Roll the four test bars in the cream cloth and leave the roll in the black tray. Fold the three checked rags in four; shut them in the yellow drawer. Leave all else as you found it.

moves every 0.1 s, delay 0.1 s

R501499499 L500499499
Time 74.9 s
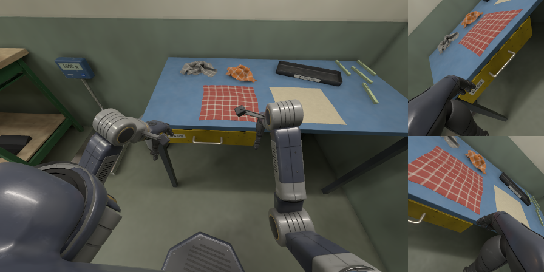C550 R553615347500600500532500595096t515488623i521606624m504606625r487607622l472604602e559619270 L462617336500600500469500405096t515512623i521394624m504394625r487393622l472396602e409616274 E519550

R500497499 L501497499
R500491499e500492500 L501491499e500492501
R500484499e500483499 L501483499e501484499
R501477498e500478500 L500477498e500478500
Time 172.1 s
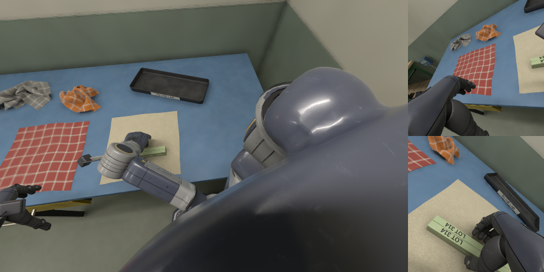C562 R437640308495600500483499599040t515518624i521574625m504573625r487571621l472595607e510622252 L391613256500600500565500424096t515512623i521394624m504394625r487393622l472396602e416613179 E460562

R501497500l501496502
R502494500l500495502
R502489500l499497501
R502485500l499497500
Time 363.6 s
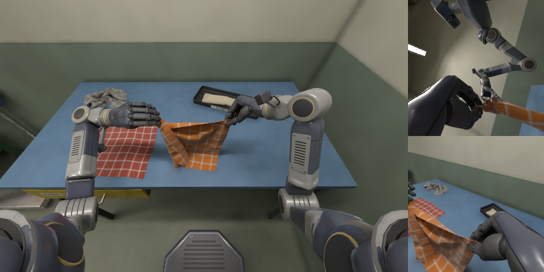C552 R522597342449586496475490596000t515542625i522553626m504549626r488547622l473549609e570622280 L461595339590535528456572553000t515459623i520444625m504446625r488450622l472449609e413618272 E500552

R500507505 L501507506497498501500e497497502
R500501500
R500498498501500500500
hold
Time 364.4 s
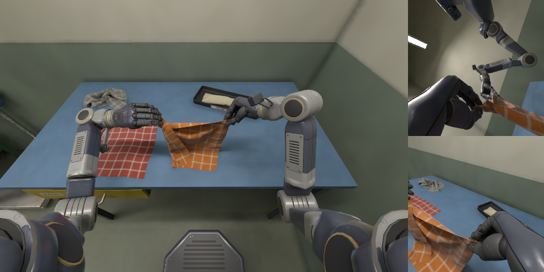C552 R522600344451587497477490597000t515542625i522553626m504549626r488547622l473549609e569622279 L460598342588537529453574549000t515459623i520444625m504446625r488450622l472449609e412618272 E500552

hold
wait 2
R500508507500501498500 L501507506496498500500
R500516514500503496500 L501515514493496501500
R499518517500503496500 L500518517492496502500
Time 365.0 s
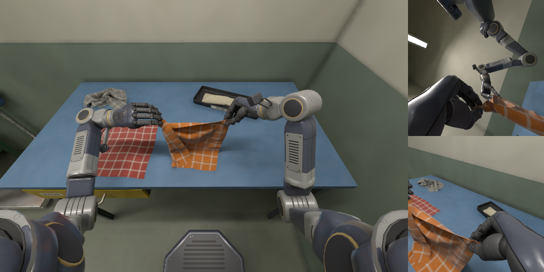C552 R522602346452588498477490597000t515542625i522553626m504549626r488547622l473549609e569622279 L460600344588538529453575546000t515459623i520444625m504446625r488450622l472449609e412618273 E500552

R499517517501503496500 L500517516492495502500
R500517516500503496500 L501516515492494501500
R500517515500503496500 L501515515493494501500
R500518516500502496500 L500515515493493501500
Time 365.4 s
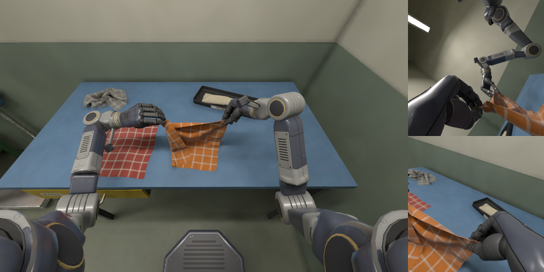C552 R522610354458591499481492598000t515542625i522553626m504549626r488547622l473549609e568623279 L460608351585543530448579533000t515459623i520444625m504446625r488450622l472449609e413617274 E500552

R500519517499502496500 L500516516493493501500
R500518517499503496500 L500517516493493501500
R499518517500503496500 L500516516493493501500
R499518517500502496500 L501515516493494501500e499497505
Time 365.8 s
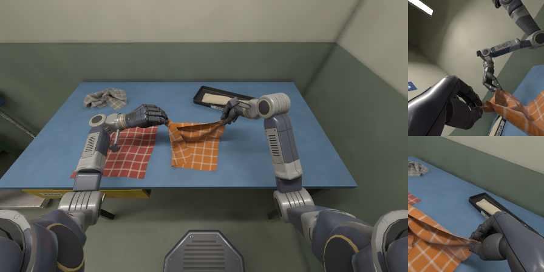C552 R521618362463593499484495599000t515542625i522553626m504549626r488547622l473549609e567622280 L460615359581548534445581519000t515459623i520444625m504446625r488450622l472449609e414617276 E500552

R500518517499502496500 L501515516494494501500e499496506
R500517517499502497500 L500515516494493501500
R500516516500502497500 L501515515493493501500
R500516516500502496500 L501514514493493502500
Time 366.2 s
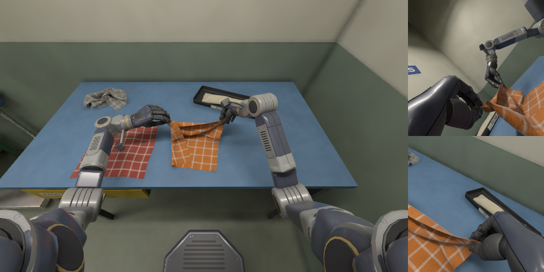C552 R521627370469595499487497599000t515542625i522553626m504549626r488547622l473549609e566621283 L460623367577552536443582505000t515459623i520444625m504446625r488450622l472449609e415616278 E500552

R499516515500503496500 L500513514493493502500
R499514515500503496500 L500512514493493501500
R500513514499502496500 L501512513494494501500
R500511513499502496500 L501511512494494501500
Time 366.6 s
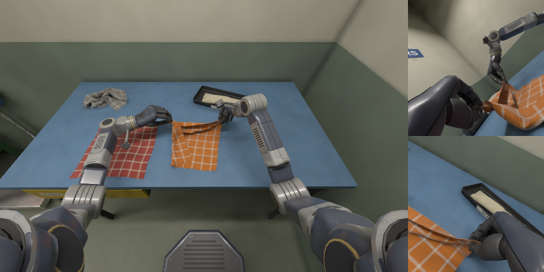C552 R521634377475597499490498600000t515542625i523553626m504549626r488547622l473549609e565619286 L460629374573558537442581489000t515459623i520444625m504446625r488450622l472449609e416615280 E500552

R500510512500502497500 L501509512493493501500
R500509511499502497500 L500508511494494502500
R500507511498502497500 L501508510496496502500
R500507510498502498500 L501507510497497502500
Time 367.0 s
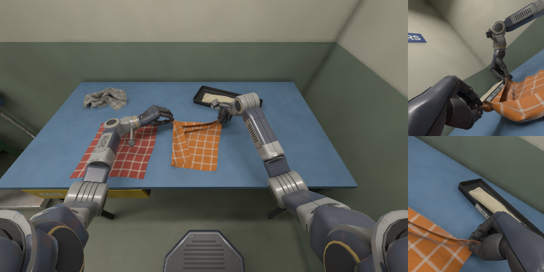C552 R521639383480598498493501600000t515542625i523553626m504549626r488547622l473549609e563616290 L460634379568563538442578476000t515459623i520444625m504446625r488450622l472449609e417615282 E500552

R500507510498502498500 L501507509497497503500
R500506509497502498500 L500506509497497503500
R500504508497502497500 L501505508496497503500
R500504508498502497500 L501505507496496503500
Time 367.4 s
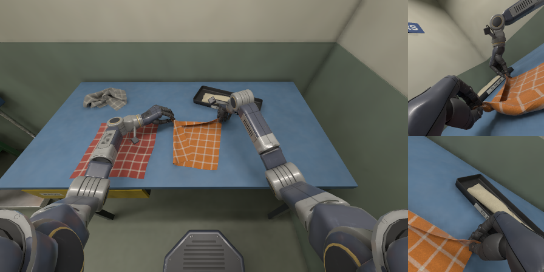C552 R521642388483598494496505600000t515542625i523553626m504549626r488547622l473549609e561612295 L460638384564567537440574470000t515459623i520444625m504446625r488450622l472449609e418613285 E500552

R500503507498501498500 L501504506497497502500
R501501504 L501501503
hold
L500499499
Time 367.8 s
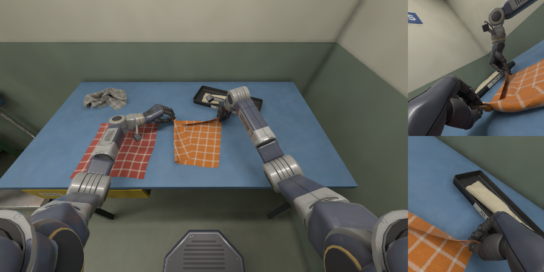C552 R521644391486599491498509600000t515542625i523553626m504549626r488547622l473549609e560608299 L460640387561570536440571464000t515459623i520444625m504446625r488450622l472449609e419611287 E500552

hold
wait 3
Lt502489496i500509497m500503499r500499500l500499500
Lt501497499i500503499m500499500r500495500l500495500
Lt500505501i501497500m500494500r500490500l500491500
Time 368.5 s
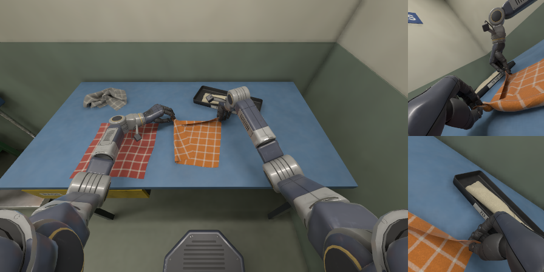C552 R521644391486599491498509600000t515542625i523553626m504549626r488547622l473549609e560609299 L460640387561570537440571464000t515459623i521444625m504446625r488450622l472448609e419611287 E500552

Lt500508501i500495500m500493500r500490500
Lt500509501i500495500l500494500
Lt500505501i500497500l500496500
Lt500508500i500493500m500493500r500493500l500492500
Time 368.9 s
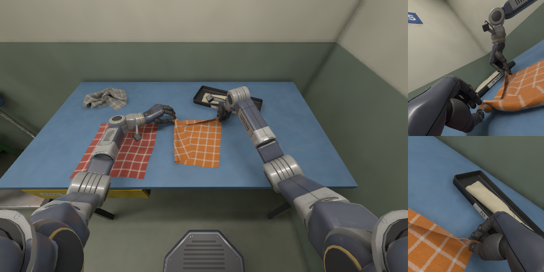C552 R521644391486599491498509600000t515542625i523553626m504549626r488547622l473549609e560609299 L460640387561570537440571464013t515467624i521439625m504439625r488439622l472439609e419611287 E500552

Lt500506500r500493500l500492500
Lt500505500
hold
L498498498t500502500i500498500m500499500r500499500l500498500
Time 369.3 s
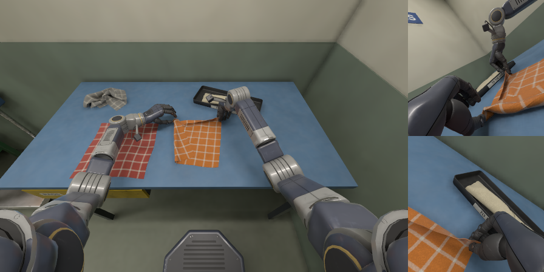C552 R521644391486599491498509600000t515542625i523553626m504549626r488547622l473549609e560609299 L460640387561570537440571464025t515473624i521433625m504433625r488432622l472431609e419611287 E500552

L493498497r500499500
L488497496t500502500i500498500m500498500r500498500l500498500e492495500
L486495495e491495499
L488491492498501503500t500503500i500497500m500496500r500497500l501497500
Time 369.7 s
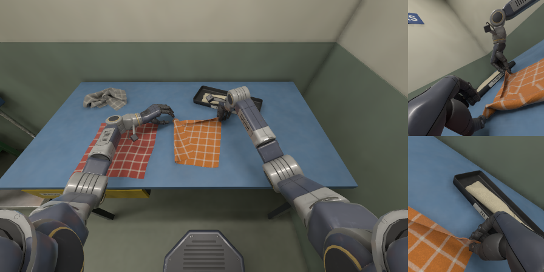C552 R521644391486599491498509600000t515542625i523553626m504549626r488547622l473549609e559609299 L456639386561570537440571464029t515475624i521431625m504431625r488431622l472429609e417611286 E500552

L494486489496503507500
L497481485495504509500t500505500i500496500m500496500r500496500l500496500
L499477481495504510500l500497500
L500478477495505510500t500505500i500496500m500496500r500495500l500495500
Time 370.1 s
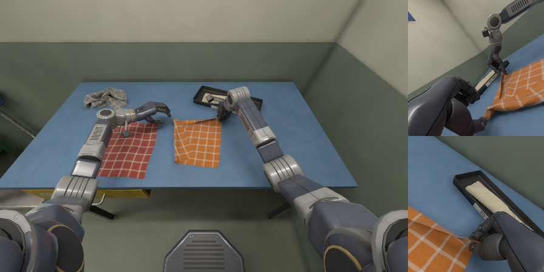C552 R521644391486599491498509600000t515542625i523553626m504549626r488547622l473549609e560609299 L452633381554578530431562463037t515479624i521427625m504427625r488427622l473425609e411610283 E500552

L500482475494505510500i500497500r500497500
L502488475495505510500t500503500i500497500m500497500r500497500l500497500
L506494475495505511500e488494493
L510498473495505512500i500498500l500499500e489494494
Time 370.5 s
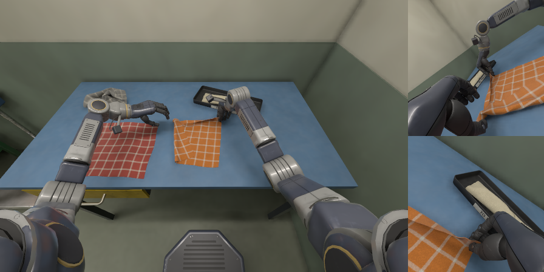C552 R521644391486599491498509600000t515542625i523553626m504549626r488547622l473549609e560609299 L452627370543588520420547464045t514483624i521424625m504423625r488423622l473421609e405608279 E500552

L514499472496505512500m500499500r500499500l500499500e492496494
L518499470496505511500t501502500m500499500r500498500l500498500e494497496
L522500469495506511500i500499500m500499500l500499500e495497498
L525501467495506511500i500498500m500498500l500499500e496496500
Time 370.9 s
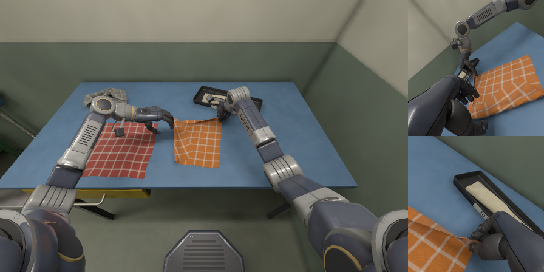C552 R521644391486599491498509600000t515542625i523553626m504549626r488547622l473549609e560608299 L458627358527596511410529468047t515484624i521422625m504422625r487421622l472419609e401606275 E500552

L528501466496505511500l500499500
L522501473497504509500i500499500
L511500486
hold
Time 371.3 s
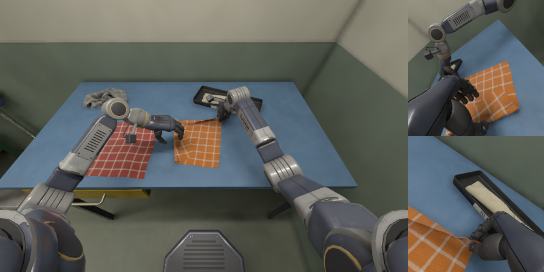C552 R521644391486599491498509600000t515542625i523553626m504549626r488547622l473549609e559609299 L468628345513599504405514473050t515485624i521421625m504420625r487421622l472418609e399605275 E500552

hold
L500500500500500500500
hold
L501499499
hold
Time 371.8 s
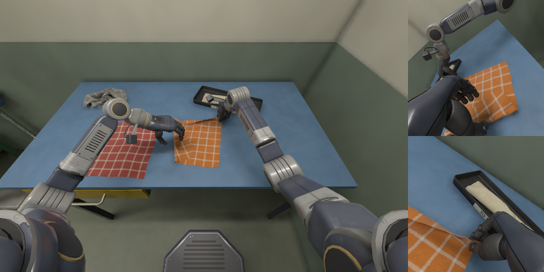C552 R521644391486599491498509600000t515542625i523553626m504549626r488547622l473549609e560609299 L468628345513599504405514473050t515485624i521421625m504420625r487421622l472418609e399605275 E500552

hold
L508506496498498505500
L516512493497497510500
L519514492497497512500
L519515492496496513500
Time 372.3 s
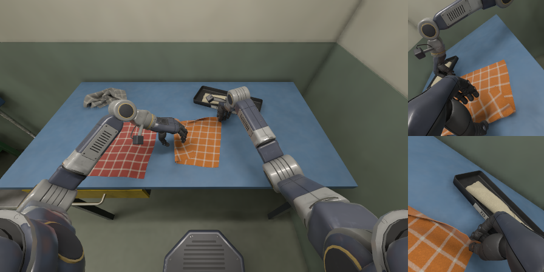C552 R521644391486599491498509600000t515542625i523553626m504549626r488547622l473549609e560609299 L471631344506600501405506470050t515485624i521421625m504420625r487421622l472418609e400604278 E500552

L519515491496496513500
L517514492497496511500
L510512495498498507500
L504510497498500504500e504497507
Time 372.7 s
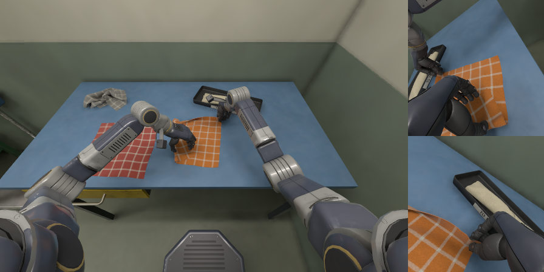C552 R521644391486599491498509600000t515542625i523553626m504549626r488547622l473549609e559609299 L478638340487599495407486465050t515485624i521421625m504420625r487421622l472418609e404602285 E500552

L501509498499500503500e502497505
L501508499500500502500
L501508500499500502500
L500508499
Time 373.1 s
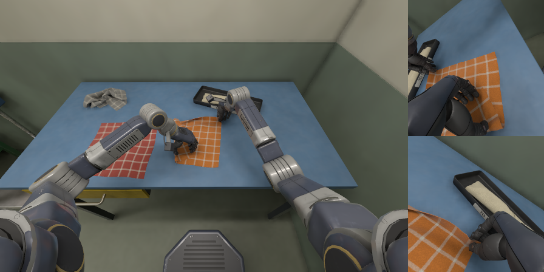C552 R521644391486599491498509600000t515542625i523553626m504549626r488547622l473549609e559609299 L479642340482598493408481465050t515485624i521421625m504420625r487421622l472418609e405601287 E500552

L496505499500502501500
L491501498500503500500
L488500498500503500500
L487501498500504500500
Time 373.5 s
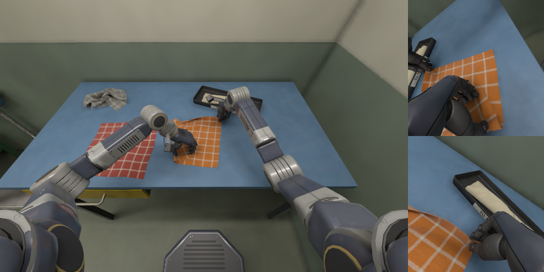C552 R521644391486599491498509600000t515542625i523553626m504549626r488547622l473549609e559609299 L477644340481598493408480467050t515485624i521420625m504420625r487421622l472418609e405601287 E500552

L488501498500504501500
L488500498500503501500
R500499499 L488500498500504501500
L488501498500504500500i500501500
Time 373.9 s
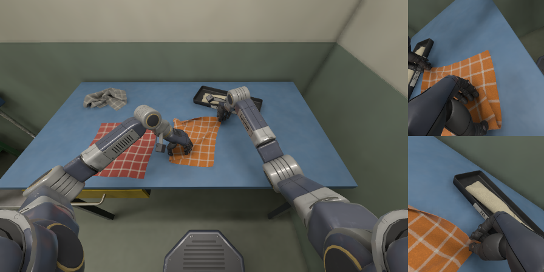C552 R521644391486599491498509600000t515542625i523553626m504549626r488547622l473549609e559609299 L472644340480598494406480472050t515485624i521420625m504420625r487421622l472418609e403601285 E500552

L488501498500504500500
L488500498500503501500
L492500498
hold
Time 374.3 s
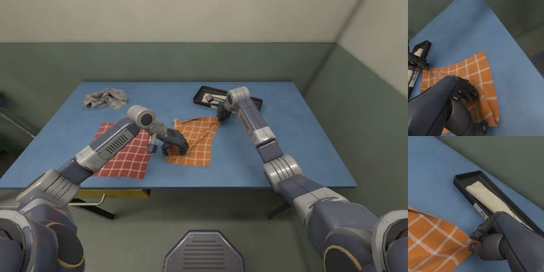C552 R521644391486599491498509600000t515542625i523553626m504549626r488547622l473549609e559609299 L467644339480598496405480477050t515485624i521420625m504420625r487421622l472418609e401601282 E500552

Li501502500
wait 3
Li500501500
Rt502518492 Li500501501
Rt501512495i498492497m500498498r500504500l499503500
Rt500500498i498501499m500506499r500510501l499508500 Li499501501
Rt500493499i499509500m500510499r500509500l499511501 Li499500500
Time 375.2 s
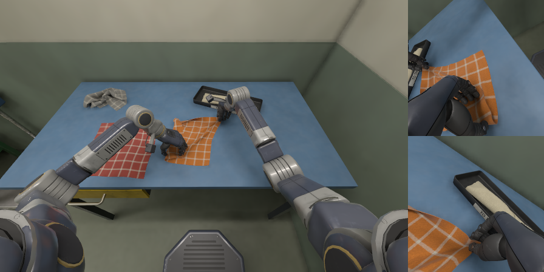C552 R521644391486599491498509600000t515542625i522553626m504549626r488548621l473550609e559609299 L466644339480598496405479477049t515485624i522422626m504420625r487421622l472418609e400601282 E500552

Rt500491500i499510500m500511500r500510500l500508500
Rt500491500i500506499l500505499
Rt500496500i500501499m500503500l501504499
Rt500499500l500503500
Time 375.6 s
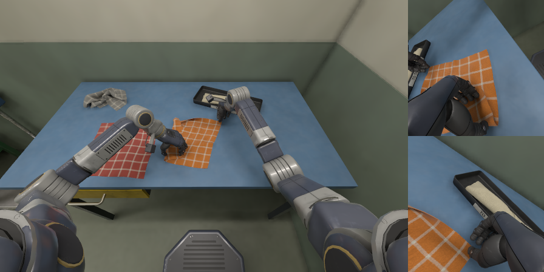C552 R521644391486599491498509600013t515534624i521562626m504560625r488560622l472560609e559609299 L466644339480598495405479477049t515485624i521422626m504420625r487421622l472418609e400601282 E500552

Rt500496500i500504500m500505500r500506500l500507500 Li500499499
Rt500495500i500505500r500506500l500506500
Rl500505500
Li500499500
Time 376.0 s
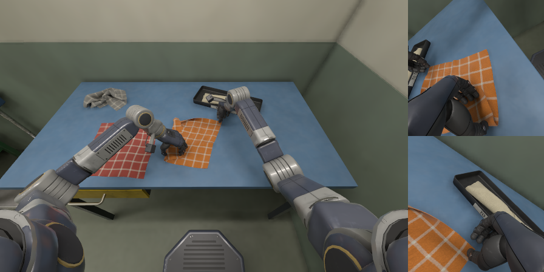C552 R521644391486599491498509600020t515529624i521564625m504565625r488565622l473567609e559608299 L466645339480598495405479477050t515485624i521421625m504420625r487421622l472418609e400601282 E500552

R501498499t500496500i500504500m500504500r500503500l500504500
R502493500501500499500r500503500l500503500
R504487502503500498500t500495500i500504500m500505500r500504500l500504500
R505483503504500497500i500504500m500504500r500504500l500504500e505494504 Li501499501m500501501
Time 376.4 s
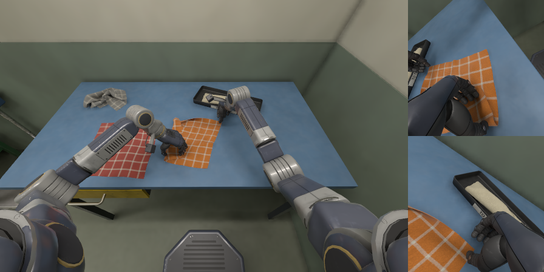C552 R521643391486599492498508600028t515525624i521569625m504569625r488569622l473571609e560608299 L466645339480598495405479477050t515485624i521421625m504420625r487421622l472418609e400601282 E500552

R504482502503500498500t500495500i500504500m500504500r500505500l500504500
R501485497502500498500l500503500
R497489490502501498500t500496500i500503500m500503500r500503500l500503500 Li500498500
R493492481501501498500r500502500
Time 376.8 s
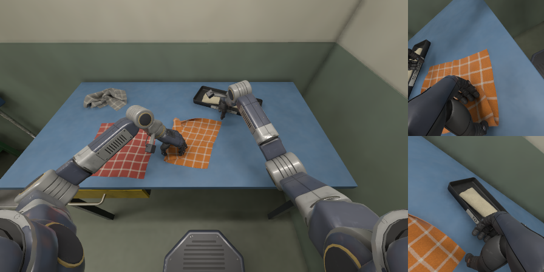C552 R522636392490599497498503600038t515520624i521573625m504573625r487574622l473576609e561607300 L466645339480598496405479477049t515485624i521421626m504421626r487421622l472418609e400601282 E500552

R490493474t500497500i500503500m500503500r500503500l500503500
R488493468501501498500 Lm500499499
R487494464501501498500t500497501i500503500m500503500r500503500l500503500
R486495462500501498500
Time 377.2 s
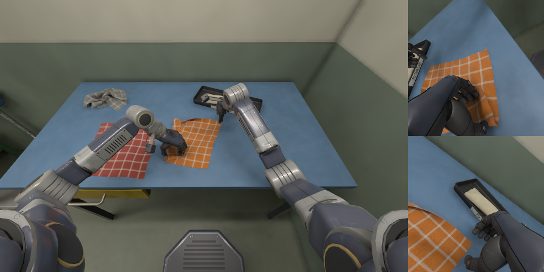C552 R518633382493600499500501600044t515517624i521576625m504577625r487577622l473579609e561612295 L466645339480598496405479477049t515485624i521421625m504421626r487421622l472418609e400601282 E500552

R485496461500501498500t500497500i500503500m500503500r500503500l500503500
R485497463
R486499466501500498500
R487501468e499509489
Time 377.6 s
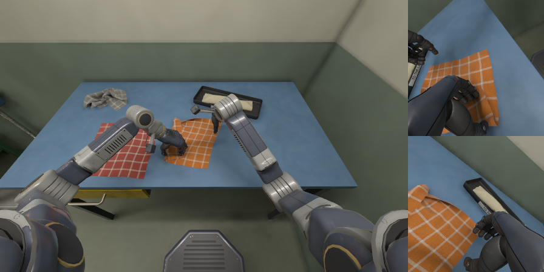C552 R512631366495600500502500600051t515514624i521579625m504580625r487580622l473582609e560618288 L466645339480598495405479477050t515485624i521421625m504421625r487421622l472418609e401601282 E500552

R487503468500501499500 Li499498500
R487506467500501499500
R486509466500500499500
R487511469500500499500
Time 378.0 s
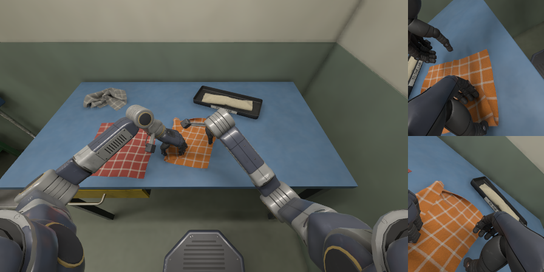C552 R506632351497600501503499600052t515513624i521580625m504580625r487581622l473583609e558623282 L466644339480598495405479477050t515485624i521421625m504421625r487421622l472418609e400601282 E500552

R488512472500501498500
R491513478501501498500 Li501499500
R494512485
R497511492
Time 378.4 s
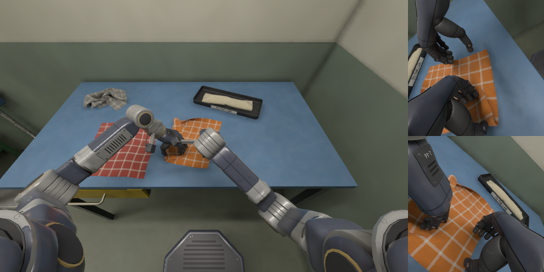C552 R501638340500600503504498600052t515513624i521580625m504580625r487581622l473583609e557627274 L466644339480598495405479477050t515485624i521420625m504420625r487421622l472418609e401601282 E500552

R499511496
R500511498
R501511498
R501511498 Li500499501
